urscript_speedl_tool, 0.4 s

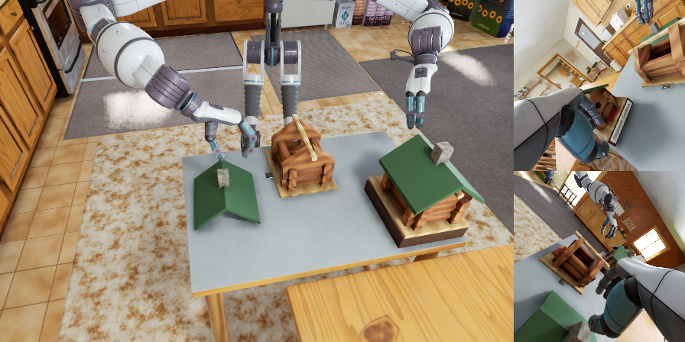R -67 639 739, 19 95 -24, 97 -15 18, 46, tips 22 25 153, 30 91 154, 6 91 154. L 500 650 907, 14 94 -31, 40 24 88, 36, tips 22 -30 153, 30 -86 154, 5 -86 154. Base. Camera 823, 0 69 72, 100 0 0

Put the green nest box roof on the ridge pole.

speedl(in_tool([-0.024, -0.084, 0.034, -0.05, -0.09, 0.03]), a=5) # right
rq_move(156) # right
set_thumb([0.000, 0.000, 0.000]) # right
set_index([0.000, 0.000, 0.000]) # right
set_middle([0.000, 0.000, 0.000]) # right
speedl(in_tool([0.000, 0.000, 0.000, 0.00, 0.00, 0.00]), a=5) # left
rq_move(178) # left
set_thumb([0.000, 0.000, 0.000]) # left
set_index([0.000, 0.000, 0.000]) # left
set_middle([0.000, 0.000, 0.000]) # left
set_base([0.000, 0.000, 0.000])
